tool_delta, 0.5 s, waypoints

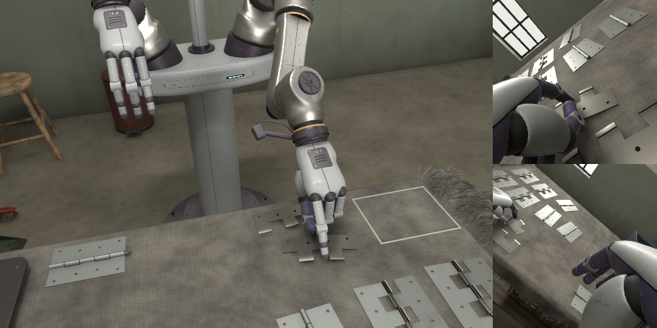R -211 322 696, 0 100 0, 28 0 -96, 106, tips 16 -12 136, 28 115 137, 5 116 138, -18 116 134. L 95 535 550, 3 99 -13, -22 14 97, 0, tips 36 -86 104, 29 -124 132, 6 -28 83, -11 -25 77. Camera 533, -3 58 82, 100 6 0

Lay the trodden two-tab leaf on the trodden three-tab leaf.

R500500500 L464505500499500500500t501500500i500502501m500500500r500500500
